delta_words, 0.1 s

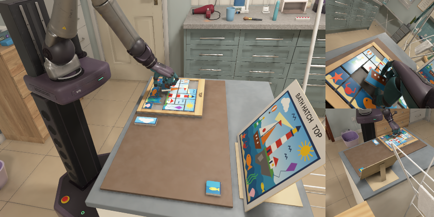R -14 532 911, 0 100 1, 100 0 1, 23, tips 16 21 107, 17 72 108, 6 45 63, -10 42 56, -22 41 51. Camera 579, -3 58 81, 100 5 0

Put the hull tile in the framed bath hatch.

R left 7 down 11 away 31 tipnear 1 cw 11 close 15t501509497i501491497m500500500r500499501l501500500
